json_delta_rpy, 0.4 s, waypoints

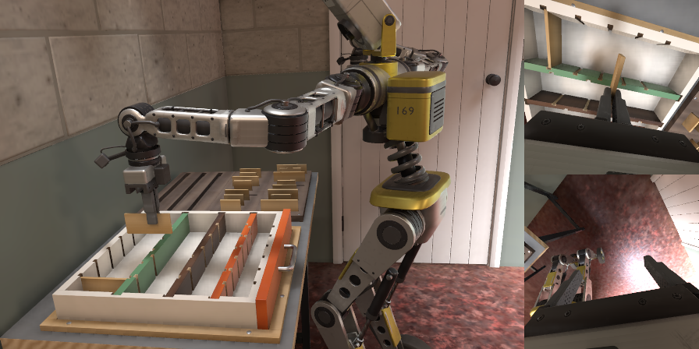R 270 -395 211, 0 0 -100, 0 -100 0, 110. L 277 644 104, 0 -1 -100, 44 -90 1, 5. Base. Camera -431 1212 455, 57 -77 -30, -82 -58 -6

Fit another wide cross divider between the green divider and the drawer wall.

{"right": {"position": {"x": -0.1, "y": -0.1, "z": -0.2}}, "left": {"position": {"x": -1.7, "y": 89.1, "z": -5.9}, "rotation": {"roll": 0.6, "pitch": -0.1, "yaw": -0.1}, "grip": 0.00}}
